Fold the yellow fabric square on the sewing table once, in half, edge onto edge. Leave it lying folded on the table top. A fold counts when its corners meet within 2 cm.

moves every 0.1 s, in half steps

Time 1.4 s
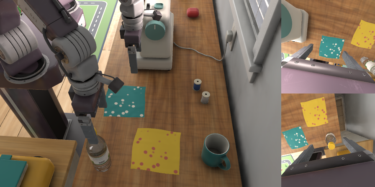C549 R462644350500600500490500401110e420543385 L487656428500600500490500401110e445557464

R498498502 L498498502
R511502506 L500500498500500498500
R532508514498500498500 L504504491499502496500
R557520523499502496500 L510512481497504493500
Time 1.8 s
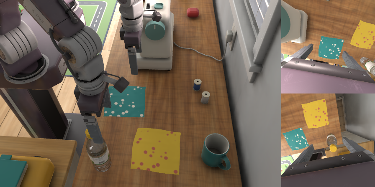C549 R465645351500600500490500401110e422544385 L487657427501600500489500401110e445557464

R578532529499502494492 L513520474498504491492
R590546533499502492500 L514526468498504489500
R595556536500502490465 L515532464496506489471
R595566536500502490500 L514538466496506489500
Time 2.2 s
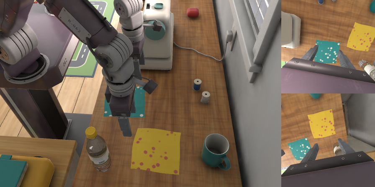C549 R486656358505600499488500401073e434550383 L490663419509600498485499401073e446561459

R593572536500502490468 L514542468496506489468
R590578533498502489500 L514546468496506487500
R588582532498502489487 L514550470496504487487
R584586532500502490500 L513554472496504487500
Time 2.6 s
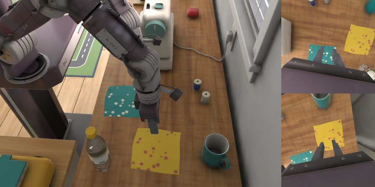C549 R504673364510599498487500401030e449563383 L494674412517598496482499402030e447567454

R580588529500502490500 L513556472496506487500
R573586526498502489500 L511558474496506489500
R563578524498502489500 L510558477496506489500
R547562519500502490500 L507550483496506489500
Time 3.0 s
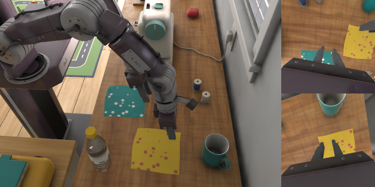C549 R519691369515599497485500401030e461580384 L496687407524597493477498403030e449576448

R534546512 L504538489498504491500
R519528508499500494500 L501522496499502494500
L500508500
hold
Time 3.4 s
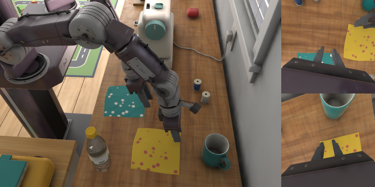C549 R522696370518598497485500401030e464587385 L497691405527596492476498403030e449580446

hold
hold
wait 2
R498496502
L497496504
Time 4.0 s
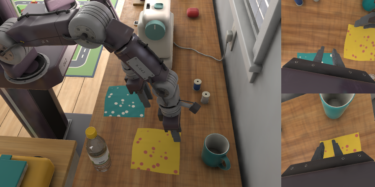C549 R522696370519598497485500401030e464586385 L497691406527596492476498403030e450580446

hold
hold
R500500502
R499514504500500502500
R497530504
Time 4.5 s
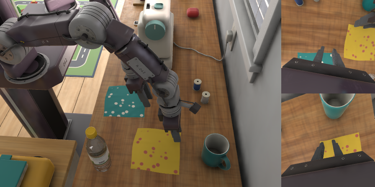C549 R522696370519598497485500401030e464587385 L497691406527596492476498403030e449580446

R497534504500500502500
R498528502
R498518502
R500510502
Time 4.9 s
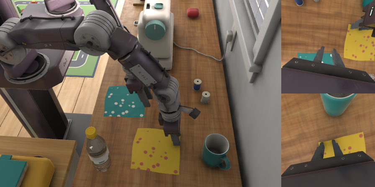C549 R522703370517598497485500401030e465593385 L497691406527596492476498403030e449580446

R508504499500506500500
R517500497500514500500
R529500495500522500500
R540500493500528500500
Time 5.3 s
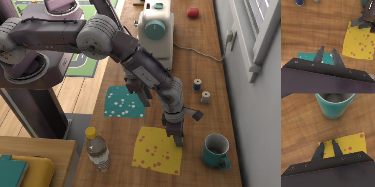C549 R526704370517599496476500403030e466597385 L497690406527596492476498403030e449580446

R536498494500524500500
R525498496500518498500
R513490498
R502480500 L498498500
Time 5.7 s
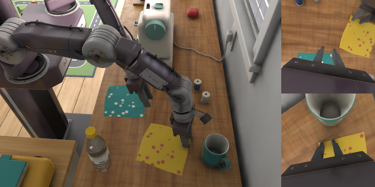C549 R532704368516599494463500407030e467604386 L497691406527596492476498403030e449580446

R500472500 L497500483497502495500
R496468497498500498500 L495504462494506491500
R494462489497500495500 L495508440492508486500
R489462482497500493500 L494510424491510484500
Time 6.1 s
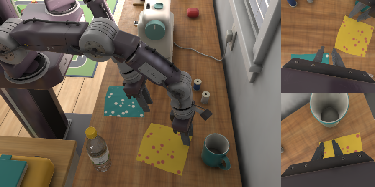C549 R532699368517598493463500407030e466597386 L497691400531594488473497404030e447582443

R485468471498500491500 L492510411491510480500
R484478465496500491500 L493508407494510479500
R484490465496500491500 L494506411496508479500
R487500469495500493500 L496504422497508481500
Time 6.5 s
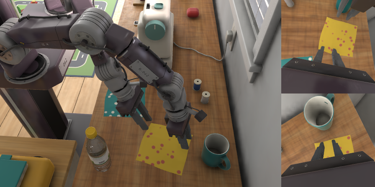C549 R529693360524597491463500407030e464589382 L495694379544588481466497406030e441593435

R490506480497500495500 L499502441499506486500
R494508489 L501500462498504489500
R496504497 L499498482499502494500
hold
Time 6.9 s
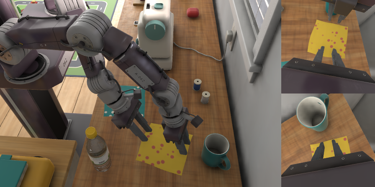C549 R527695357526596489463500407030e463589381 L495695370549585480463499407030e438601432

hold
R498498502 L498498502
hold
hold
R496518501500500498500 L498518502498498498500
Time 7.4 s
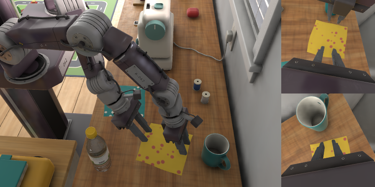C549 R527695357526596489463500407030e463589380 L495695370550584480463500407030e438601432

R495538503499498496500 L496536499499498496500
R496540501 L496540499
R498530502 L498530500
R498520502 L498518502
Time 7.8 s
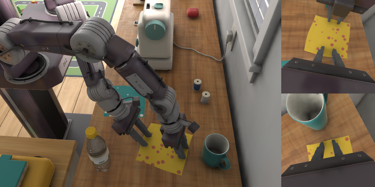C549 R527703357528595489464500407030e464594380 L495703369551583480463500407030e437609431

R498512502 L497510504
L497504504
R498504502500500500490 L497504504500500500490
R500504502500500500490 L500506502500500500490
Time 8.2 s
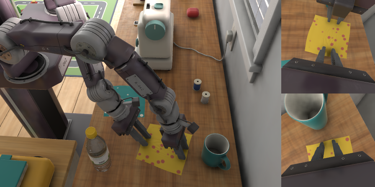C549 R527704357528595489464500407030e464595380 L494703369552583479463500407022e437610431

R500506502500500500490 L500506502500500500494
R500506502500500500494
R498504502502500500490 L499504504502500502495
hold
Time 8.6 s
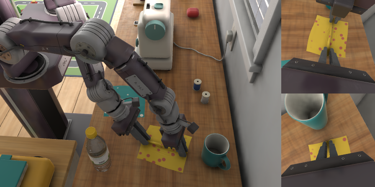C549 R527704357529595490464501407010e464595380 L494703369552583479463500407011e437610431

R498506500500500500495 L499506504500500500494
R498506502500500500495 L499506504500500500494
R500504502 L499504504
R500504502500500502500
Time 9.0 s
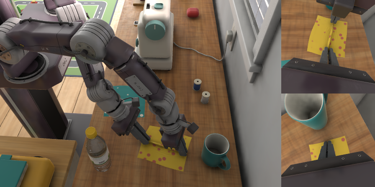C549 R527704357529595490464501407002e464595379 L494703369552583479463500407006e437610431

hold
hold
hold
hold
R498492502 L499492504
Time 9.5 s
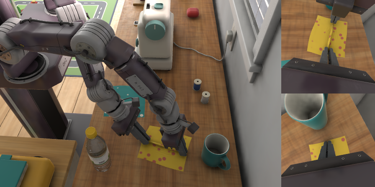C549 R527704357528595489464500407002e464595380 L494703369552583479463500407006e437610431

R498476502 L499476504
R500454500 L498456502
R496440499 L496440499
R494430497 L494430497
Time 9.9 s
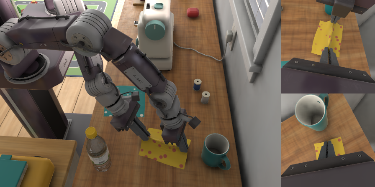C549 R527696357528595489464500407002e463588380 L495696369552583479463500407006e437603431

R495430495 L495430495
R495442493 L495442495
R497458493 L496458497
R498478498 L498478500
